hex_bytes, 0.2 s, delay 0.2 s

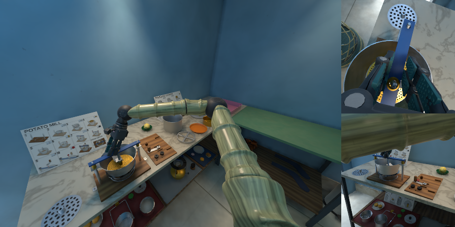R -330 472 477, -37 86 -34, -67 1 75, 25. Camera 675, 0 45 90, 100 0 0

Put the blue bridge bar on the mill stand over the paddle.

7FA80D80E800800800911
